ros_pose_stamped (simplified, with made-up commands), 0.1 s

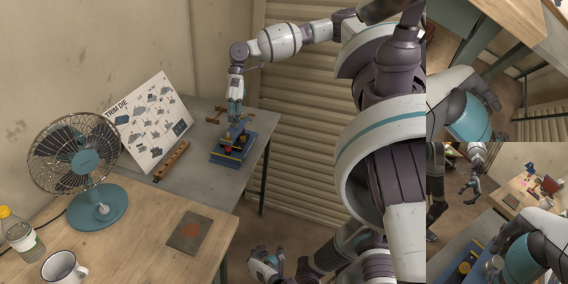R 455 -391 1030, 2 4 -100, -5 100 4, 28, tips 22 34 153, 34 82 155, 9 82 154. L 220 25 778, -20 -90 -40, -87 -2 49, 40, tips 21 -27 153, 30 -88 155, 6 -88 154. Base. Camera 211 596 1695, 26 -74 -62, -95 -31 -4
right_pose: {position: {x: 0.4551, y: -0.3913, z: 1.0304}, orientation: {x: -0.023, y: 0.999, z: 0.020, w: 0.008}}
right_gripper: {position: 0.0277}
right_thumb: {thumb_x: 0.0219, thumb_y: 0.0338, thumb_z: 0.1535}
right_index: {index_x: 0.0342, index_y: 0.0819, index_z: 0.1548}
right_middle: {middle_x: 0.0086, middle_y: 0.0819, middle_z: 0.1543}
left_pose: {position: {x: 0.2203, y: 0.0248, z: 0.7779}, orientation: {x: 0.681, y: -0.484, z: 0.213, w: 0.507}}
left_gripper: {position: 0.0404}
left_thumb: {thumb_x: 0.0213, thumb_y: -0.0273, thumb_z: 0.1531}
left_index: {index_x: 0.0297, index_y: -0.0880, index_z: 0.1549}
left_middle: {middle_x: 0.0059, middle_y: -0.0881, middle_z: 0.1544}
base: {forward: 0.0000, left: 0.0000, turn_left: 0.000}

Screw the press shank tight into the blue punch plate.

right_pose: {position: {x: 0.4562, y: -0.3905, z: 1.0294}, orientation: {x: -0.264, y: 0.964, z: 0.016, w: -0.009}}
right_gripper: {position: 0.0276}
right_middle: {middle_x: 0.0086, middle_y: 0.0820, middle_z: 0.1543}
left_pose: {position: {x: 0.2206, y: 0.0250, z: 0.7778}, orientation: {x: 0.681, y: -0.483, z: 0.213, w: 0.508}}
left_thumb: {thumb_x: 0.0207, thumb_y: -0.0271, thumb_z: 0.1531}
base: {forward: 0.0001, left: -0.0001, turn_left: 0.000}
